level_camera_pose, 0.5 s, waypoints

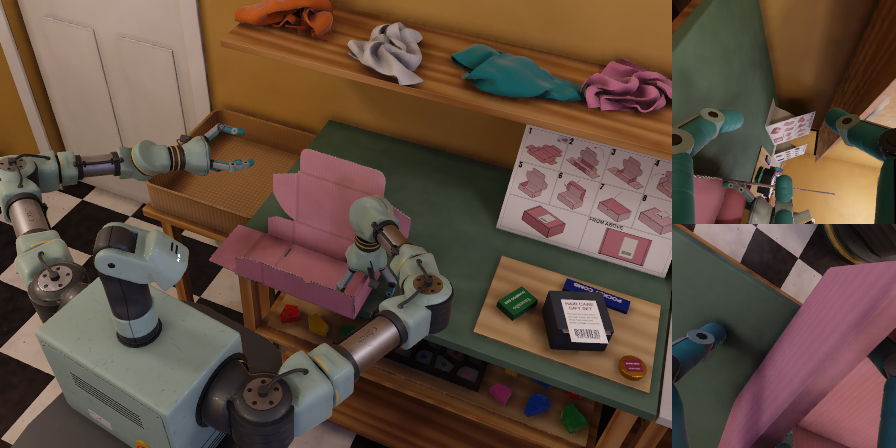R 82 1221 1058, -3 100 1, -93 -3 38, 113, tips 0 -65 147, 54 32 147, -58 33 146. L -216 1037 1332, 89 21 41, -9 -80 60, 81, tips 0 49 146, 42 -24 147, -42 -24 146. Base. Camera 1237, 1 69 72, 100 -2 0
R521805515497600501407497538113t500500500i500500500m500500500 L446759583589521541491420560081t500500500i500500500m500500500 B500500500

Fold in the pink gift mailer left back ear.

R521810514498600500407498537112t500505501i507497501m500498501 L445774581577554533494454589081t500499500
